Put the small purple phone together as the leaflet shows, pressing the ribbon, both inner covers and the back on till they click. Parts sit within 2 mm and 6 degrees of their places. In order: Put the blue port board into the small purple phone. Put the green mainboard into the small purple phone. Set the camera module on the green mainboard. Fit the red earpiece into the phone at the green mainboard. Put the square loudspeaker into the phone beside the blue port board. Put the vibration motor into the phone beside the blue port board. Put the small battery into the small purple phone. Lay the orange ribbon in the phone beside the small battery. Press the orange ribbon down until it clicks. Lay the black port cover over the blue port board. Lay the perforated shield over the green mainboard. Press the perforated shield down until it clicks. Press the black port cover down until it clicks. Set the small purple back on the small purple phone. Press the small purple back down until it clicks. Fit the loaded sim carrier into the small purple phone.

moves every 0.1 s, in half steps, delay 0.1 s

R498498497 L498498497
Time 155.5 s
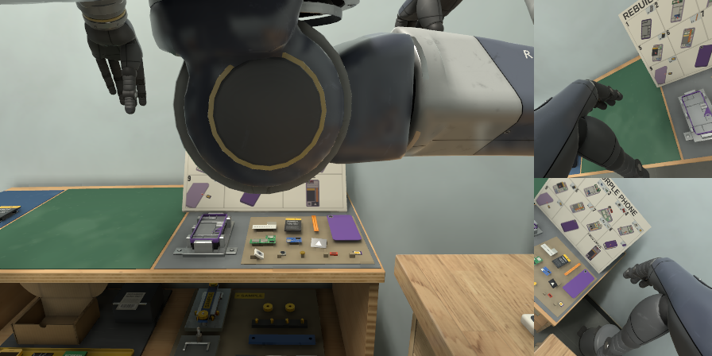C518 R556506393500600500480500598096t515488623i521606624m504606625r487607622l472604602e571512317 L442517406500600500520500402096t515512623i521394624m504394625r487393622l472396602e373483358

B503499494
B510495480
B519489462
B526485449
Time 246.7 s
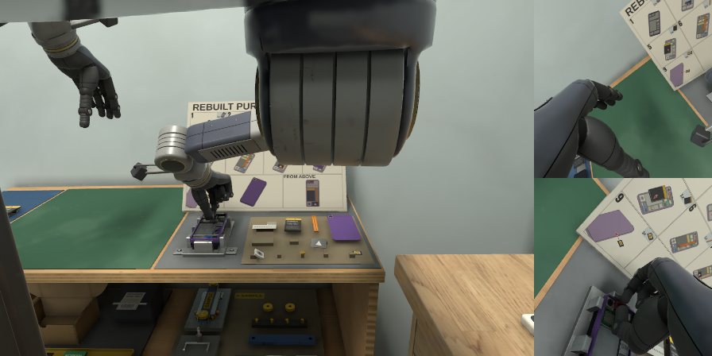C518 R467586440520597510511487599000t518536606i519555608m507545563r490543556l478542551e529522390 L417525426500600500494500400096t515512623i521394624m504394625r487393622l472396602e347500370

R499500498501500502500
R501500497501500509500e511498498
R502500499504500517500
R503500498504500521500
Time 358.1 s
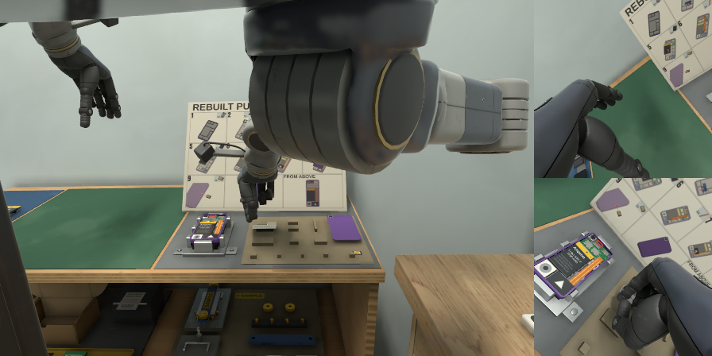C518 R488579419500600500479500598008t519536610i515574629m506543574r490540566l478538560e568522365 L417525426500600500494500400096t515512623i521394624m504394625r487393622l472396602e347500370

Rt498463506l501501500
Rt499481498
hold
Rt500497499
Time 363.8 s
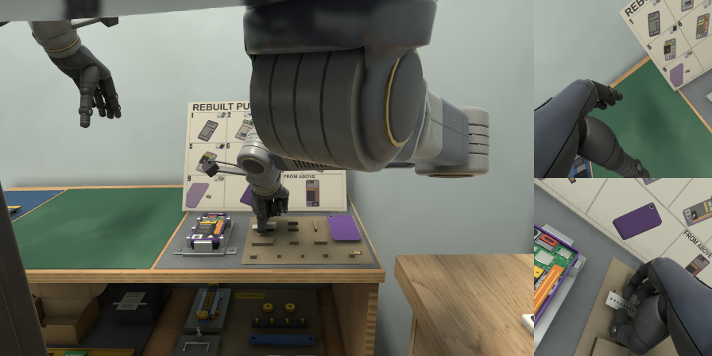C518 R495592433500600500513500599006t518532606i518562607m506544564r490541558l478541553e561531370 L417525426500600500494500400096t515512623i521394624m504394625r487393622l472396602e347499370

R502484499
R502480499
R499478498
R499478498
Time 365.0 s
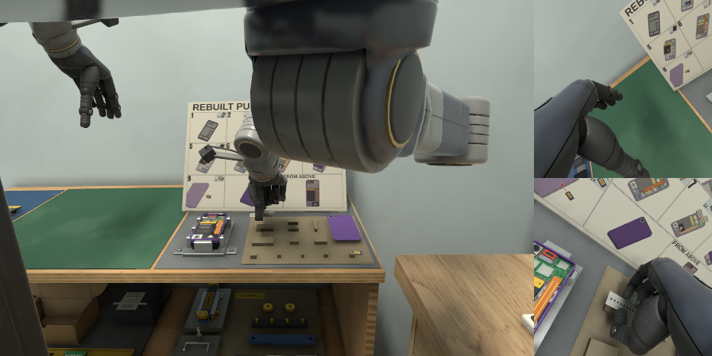C518 R493584433500600500513500599006t518532606i518562607m506544564r490542557l478541552e561527371 L417525426500600500494500400096t515512623i521394624m504394625r487393622l472396602e347500370

R428480500501498502500e449490543
R413490503501496502500e434500546
R410504502e428508543
R428516500500498500500e437512532
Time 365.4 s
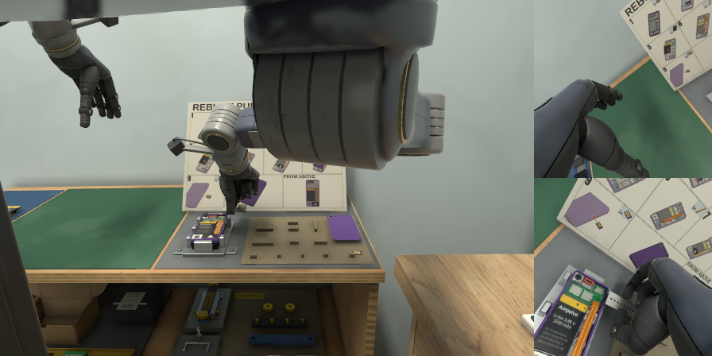C518 R476581434499600500510500599006t518532606i518562607m506544564r490542557l478541552e550526380 L417525426500600500494500400096t515512623i521394624m504394625r487393622l472396602e347499370

R451522499500496500500e457512519
R474516498
R491508497
R499504498501500502500
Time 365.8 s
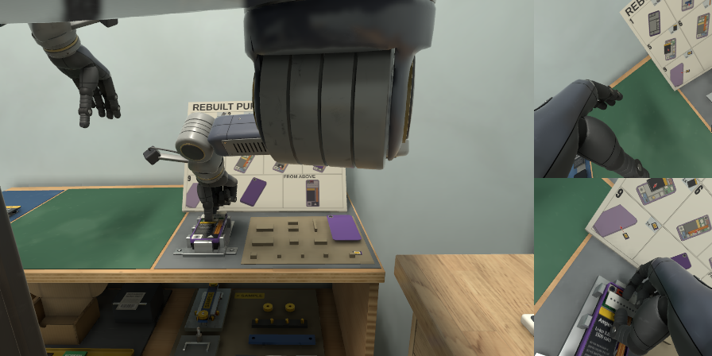C518 R466585434500600500509500600006t518532606i518562607m506544564r490542557l478541552e540528385 L417525426500600500494500400096t515512623i521394624m504394625r487393622l472396602e347500370

hold
R502502499
R502504499
hold
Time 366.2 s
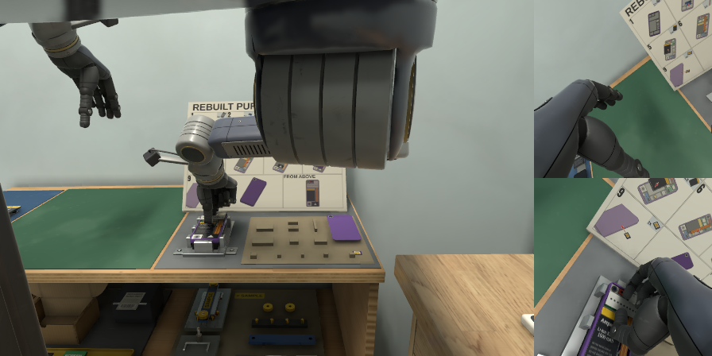C518 R466586434499600500509500600006t518532606i518562607m506544564r490542557l478541552e540529385 L417525426500600500494500400096t515512623i521394624m504394625r487393622l472396602e347500370

hold
R501500497t500503499
hold
Ri500497500
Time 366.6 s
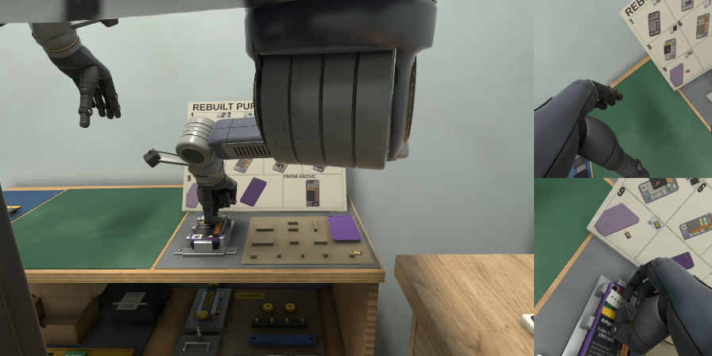C518 R466586434499600500509500600005t518533606i518562607m506544564r490542557l478541552e540529385 L417525426500600500494500400096t515512623i521394624m504394625r487393622l472396602e347500370

hold
Ri500498500
Rt500501499i500499499
Rt500499500i500501500
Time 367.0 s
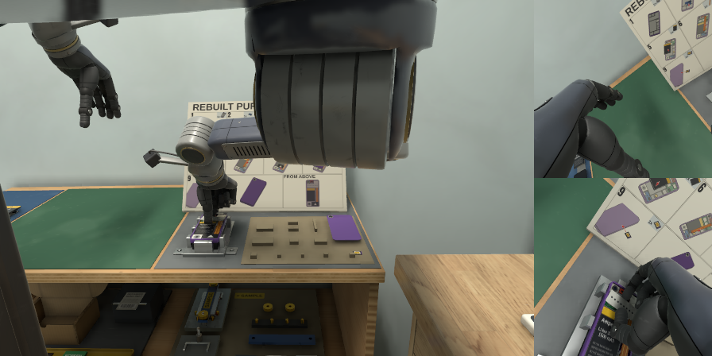C518 R466586434499600500509500600005t517533606i518561608m506544564r490542557l478541552e540529385 L417525426500600500494500400096t515512623i521394624m504394625r487393622l472396602e347500370

Rt500498500i500502500
Ri500502500
hold
Rt500499500m500500502r500499502l500499501
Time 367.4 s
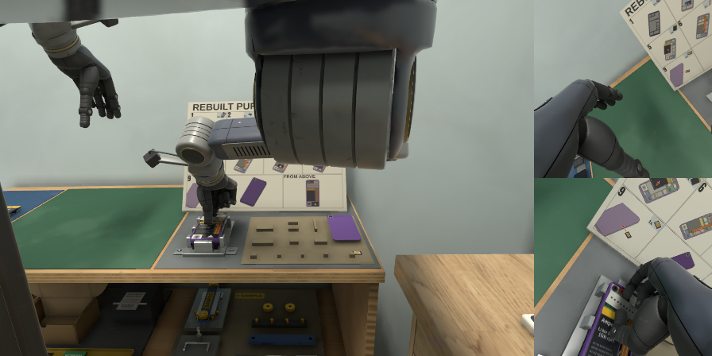C518 R466587434499600500509500600007t517531606i518563607m506544564r490542557l478541552e540529385 L417525426500600500494500400096t515512623i521394624m504394625r487393622l472396602e347500370

Rt500499500
Rt500499500m500499504r500499502l501499502
Rt500499500m500499505r500498503l501498503
Rm500500506r500498503
R502494496t500499500i500501500m500500505r500500502l501499503
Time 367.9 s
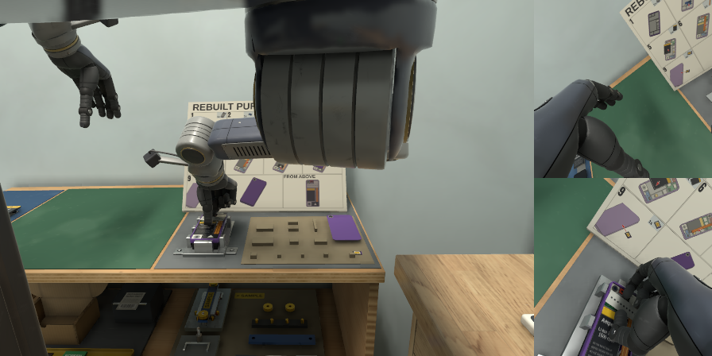C518 R466587434499600500509500600008t517530606i518564607m506543570r490540561l479539555e540529385 L417525426500600500494500400096t515512623i521394624m504394625r487393622l472396602e347500370

R502490496r500500502l500500502
R502486499m500500502r500500502
R502482499500498500500r500500502l500500501
R507470496500490500500r500500502l500500501
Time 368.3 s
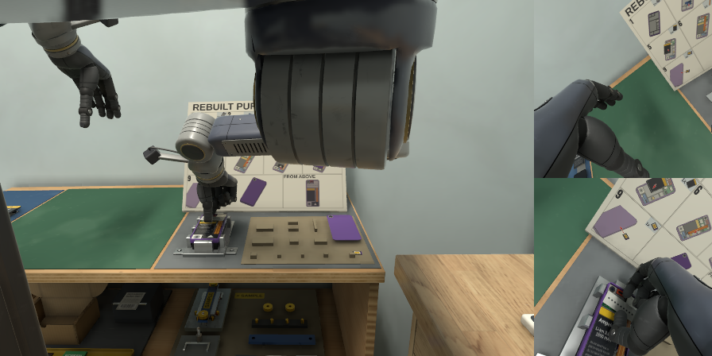C518 R466584434499600500509500600009t517530606i518565607m506543574r490539564l479538558e540528385 L417525426500600500494500400096t515512623i521394624m504394625r487393622l472396602e347500370

R511460491500482500500l500500501
R516460487500476500500r500501501l500501501e534472490
R517464489502476499500r500501501
R513476491502484499500
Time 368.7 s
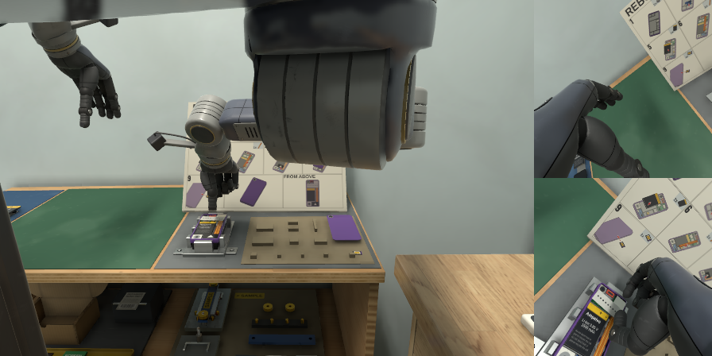C518 R469576433500600500494500600009t517530606i518565607m506544574r490540565l478539559e545524383 L417525426500600500494500400096t515512623i521394624m504394625r487393622l472396602e347500370

R507486493500490500500
hold
hold
hold
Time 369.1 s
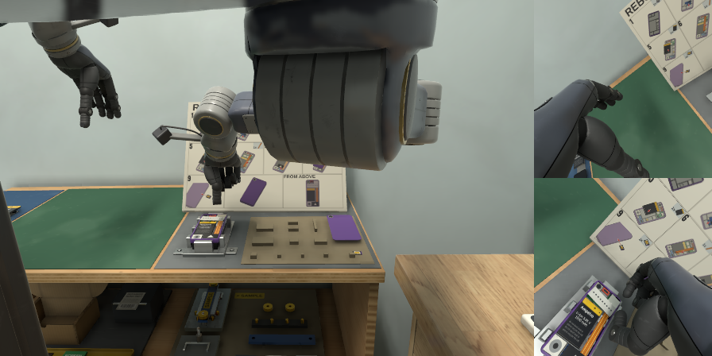C518 R470574432500600500487500599009t517530606i518565607m506544574r490540566l478539559e549522382 L417525426500600500494500400096t515512623i521394624m504394625r487393622l472396602e347500370

Rt504502501i499502501m500500501
Rt524514502i498518509m499502517r500499505l500500501
Rt542531495i501549508m497527544r498509535l500499514
Rt542547482i507568492m496579544r493551554l493521541
Rt522554470i509553484m499599514r493595531l482565537
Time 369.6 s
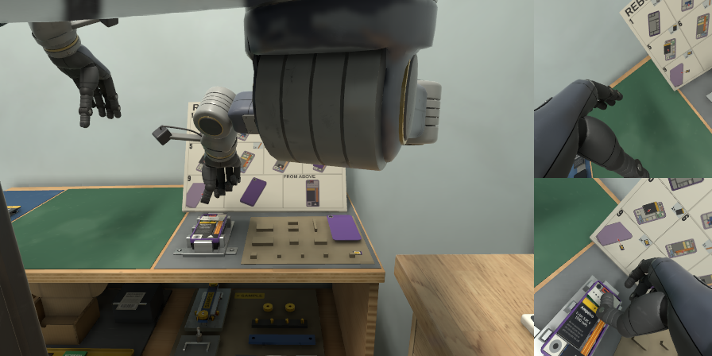C518 R470574432500600500488500599013t551549607i517600618m504556609r490541590l479537569e549522382 L417525426500600500494500400096t515512623i521394624m504394625r487393622l472396602e347500370

Rt499545471i508528482m501580481r495588500l481581509
Rt490527480i504510491m502537477l485558487
Rt494510491i501500500m501510491
Rt497493505i494478519m499480514r500494504l498502497
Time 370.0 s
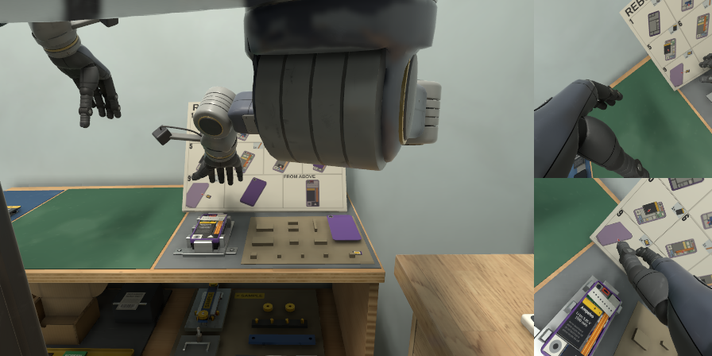C518 R470574432500600500488500599030t561601574i526642599m504651604r483637605l458618590e549522382 L417525426500600500494500400096t515512623i521394624m504394625r487393622l472396602e347500370

Rt494478513i491445529m499431520r502451516l503479512
Rt482464514i492420522m501401488r505412493l513439509
Rt470457503i498431506m503421458r506419460l518427482
Rt471465495i501459497m502463457r506456447l514446458
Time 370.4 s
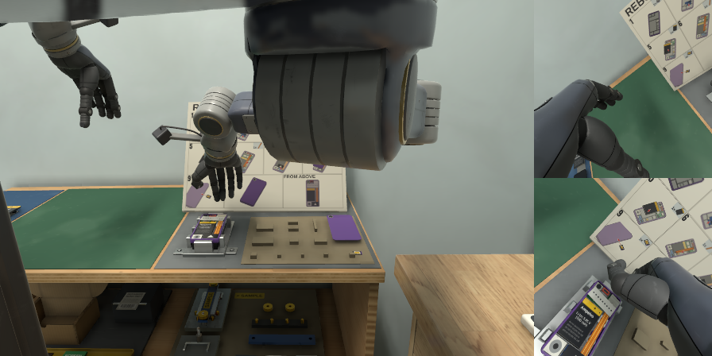C518 R470574432500600500488500599000t547575588i516575629m504562612r485564612l467574603e549522382 L417525426500600500494500400096t515512623i521394624m504394625r487393622l472396602e347500370

Rt480477494i501486497l510481464
Rt491492495i500498499m500498493
Rt495498497m500500494l501500495
R502498499500494500500t499499498r500500499
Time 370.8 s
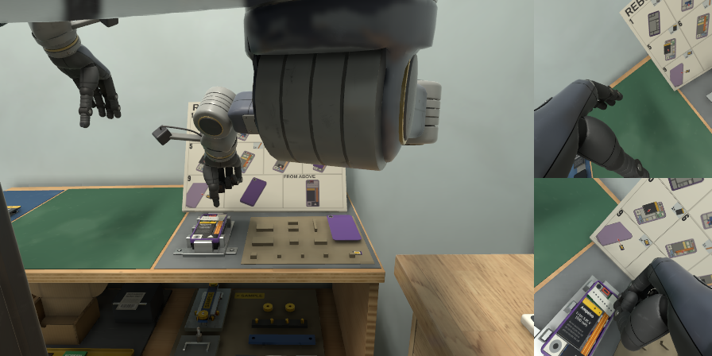C518 R470574432500600500488500599000t523546582i517548625m506543578r490540567l478539562e549522382 L417525426500600500494500400096t515512623i521394624m504394625r487393622l472396602e347500370

R501500502500484500500t498498499i500499500
R502502503500474500500i500498500
R505506504500470500500i500499500
R503508505501468502500i500501500e518498488
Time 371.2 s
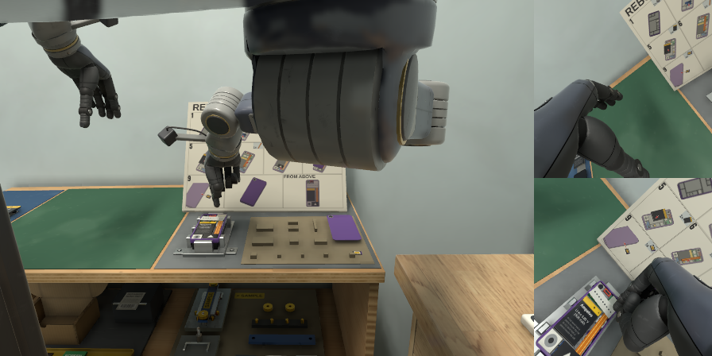C518 R470574433500600500473500596000t521544581i518547624m506544574r490540566l478538560e551522380 L417525426500600500494500400096t515512623i521394624m504394625r487393622l472396602e347500370

R503508505500468500500
R504508507500468500500
R504508507500468500500
R502508506500466500500i499502501
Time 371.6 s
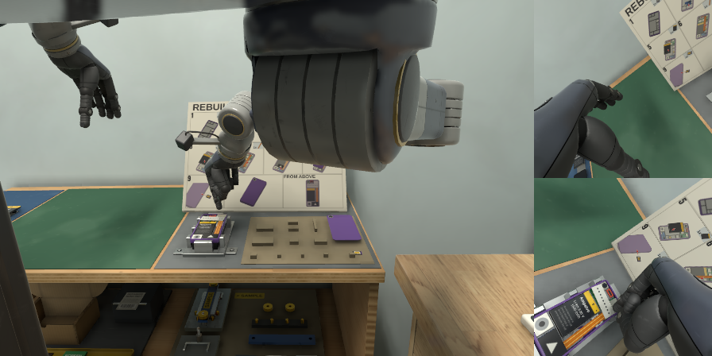C518 R471577434501600500451500587000t521544581i518546624m506544574r490540566l478538560e555522378 L417525426500600500494500400096t515512623i521394624m504394625r487393622l472396602e347500370

R503508508501468502500
R504508507501468502500e504504495
R504508507501468502500e500500500
R503508505500468500500e497510499
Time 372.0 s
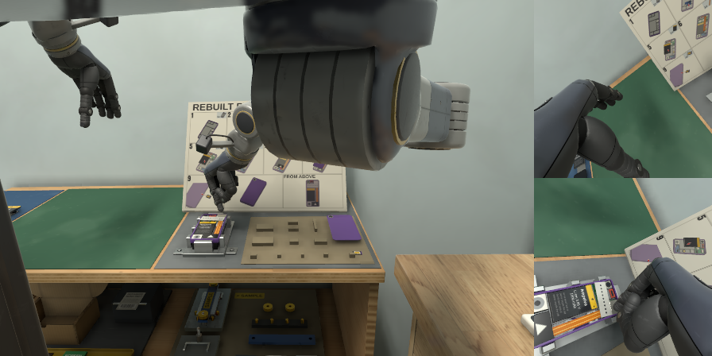C518 R471579436500600500430500572000t521544581i517548624m506544574r490540566l478538560e556523377 L417525426500600500494500400096t515512623i521394624m504394625r487393622l472396602e347499370

R502506503500466500500e492514503
R501502502500472500500
R502500499500484500500
R501502497
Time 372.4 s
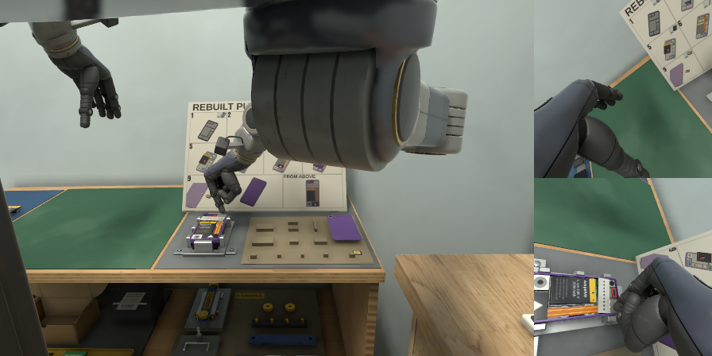C518 R472580438500600500417500555000t521544581i517548625m506544574r490540566l478538560e556524377 L417525426500600500494500400096t515512623i521394624m504394625r487393622l472396602e347500370

R501506497
R501508497
R502508499
R500504500
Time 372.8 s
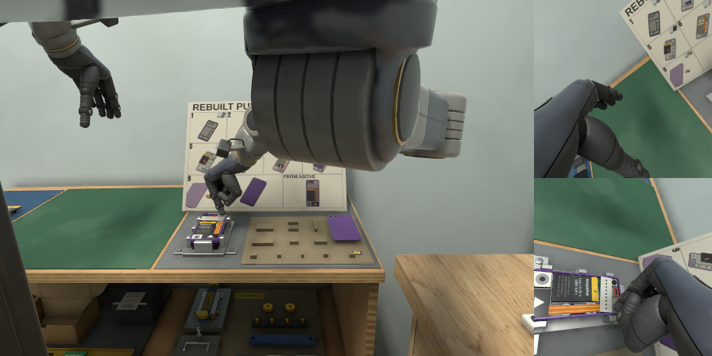C518 R472582438500600500416500554000t521544581i517548624m506544574r490540566l478538560e555526377 L417525426500600500494500400096t515512623i521394624m504394625r487393622l472396602e347500370

hold
R500502500
hold
R500502500
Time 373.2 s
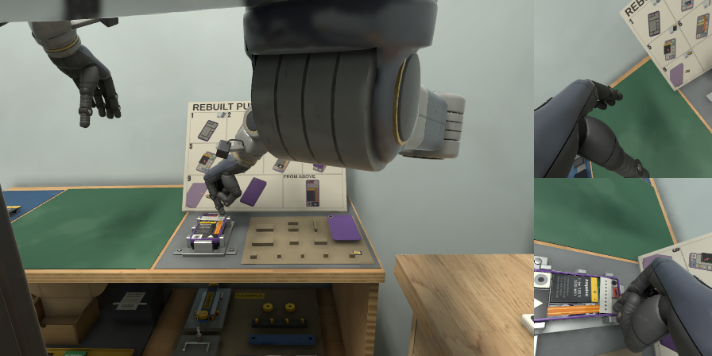C518 R471582438500600500416500554000t521544581i518546624m506544574r490540566l478538560e555526377 L417525426500600500494500400096t515512623i521394624m504394625r487393622l472396602e347500370

hold
R502498499
R502494499i499503501
R496492498i499503501
R484492494i500501500
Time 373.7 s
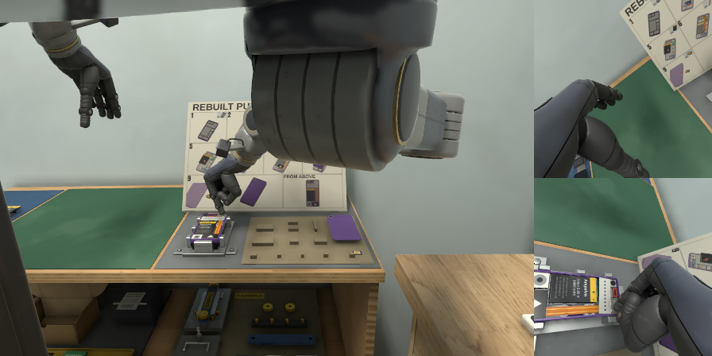C518 R471581438500600500416500554000t521544581i517548625m506544574r490540566l478538560e555526377 L417525426500600500494500400096t515512623i521394624m504394625r487393622l472396602e347500370

R471496488
R457498485
R461498488i500499500
R476498492i500498499
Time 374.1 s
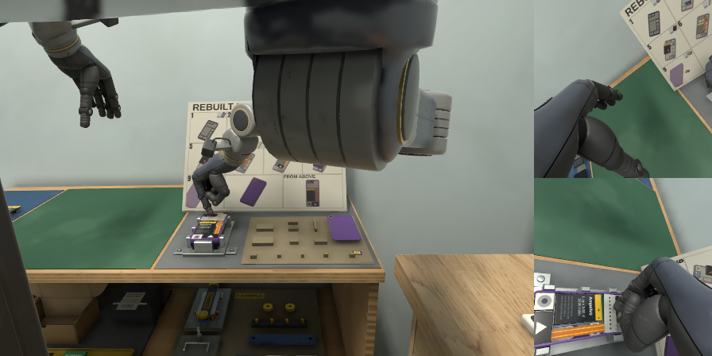C518 R464581436500600500416500554000t521544581i517548624m506544574r490540566l478538560e552525379 L417525426500600500494500400096t515512623i521394624m504394625r487393622l472396602e347500370

R491500494i500499500e493496504
R498504497i500501500e497498502
R501506497i500501500e498502501
R501508497
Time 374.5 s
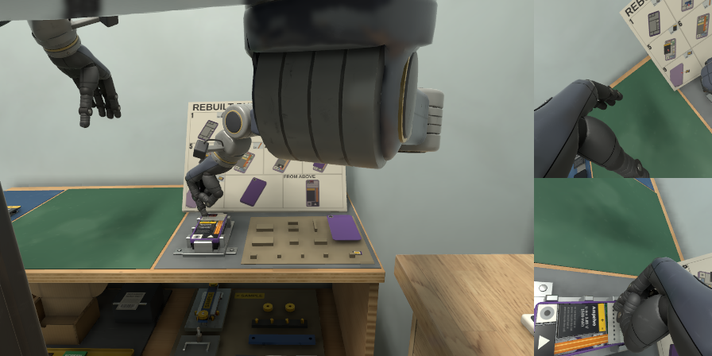C518 R462581436500600500416500554000t521544581i517547624m506544574r490540566l478538560e550525381 L417525426500600500494500400096t515512623i521394624m504394625r487393622l472396602e347499370

R501504497
R502502496
hold
R504500495
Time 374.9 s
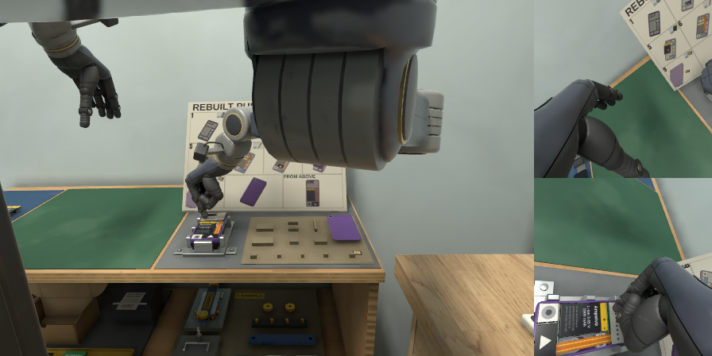C518 R462582435500600500416500554000t521544581i518545624m506544574r490540566l478538560e550525381 L417525426500600500494500400096t515512623i521394624m504394625r487393622l472396602e347500370

hold
R501500497i499503501
R501496497
R501492497
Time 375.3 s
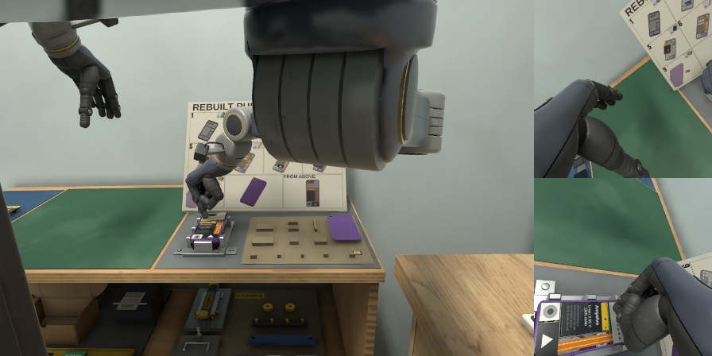C518 R462582435500600500416500554000t521544581i518546624m506544574r490540566l478538560e550525380 L417525426500600500494500400096t515512623i521394624m504394625r487393622l472396602e347500370

R501490497i499503501
R501490497i500502501
R502492499i500501500
R502490499
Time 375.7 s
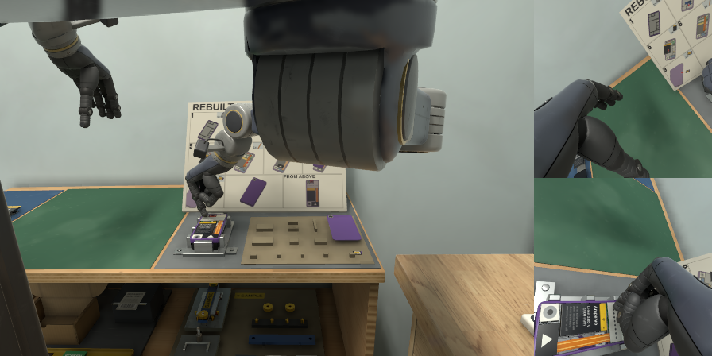C518 R462580435500600500416500554000t521544581i517548625m506544574r490540566l478538560e550525380 L417525426500600500494500400096t515512623i521394624m504394625r487393622l472396602e347500370

R502486496500508500500
R506484494500522500500
R508486494500532500500
R510488493500536500500e507476500
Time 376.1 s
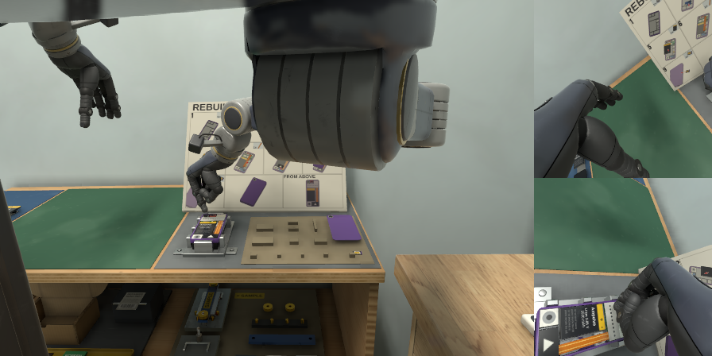C518 R463578435500600500423500563000t521544581i517548624m506544574r490540566l478538560e551523380 L417525426500600500494500400096t515512623i521394624m504394625r487393622l472396602e347500370

R513488494500536500500
R513490494500536500500
R512492492500536500500
R513492491500536500500
